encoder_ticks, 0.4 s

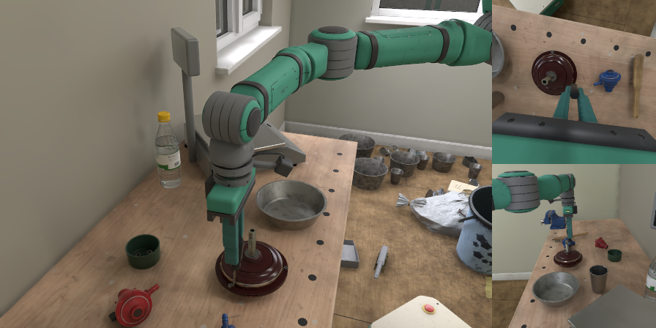R joints -66 88 -92 57 -90 87 -101, 26 757 132, 0 0 -100, -70 72 0, 17. Camera -455 1011 637, 75 -43 -50, -50 -87 1
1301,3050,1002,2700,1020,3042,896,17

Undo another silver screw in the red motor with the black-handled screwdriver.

1294,3051,999,2691,1023,3039,1457,8
